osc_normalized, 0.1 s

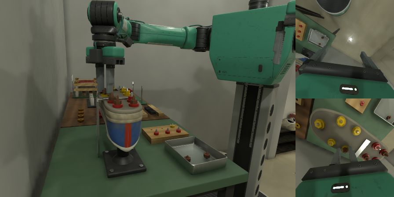R 711 -182 193, 1 1 -100, -26 97 0, 25. L 474 252 295, -1 0 -100, 0 100 0, 110. Camera 1001 299 286, -68 -70 -21, -72 69 4

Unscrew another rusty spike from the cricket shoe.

[0.000, 0.000, 0.000, 0.000, 0.000, 0.000, 0.45, 0.000, 0.000, 0.000, 0.000, 0.000, 0.000, -1.00]
